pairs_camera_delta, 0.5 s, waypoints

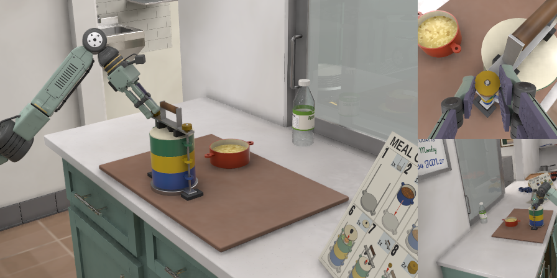R -163 -89 1817, 64 75 14, -21 35 -91, 25. Base. Camera 1819, -3 -93 -36

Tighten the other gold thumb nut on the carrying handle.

position x=+1 y=-1 z=+3 rotation rx=+0.9 ry=+17.3 rz=+6.5 grip=-25 | base forward=+0 left=+0 turn_left=+0.0
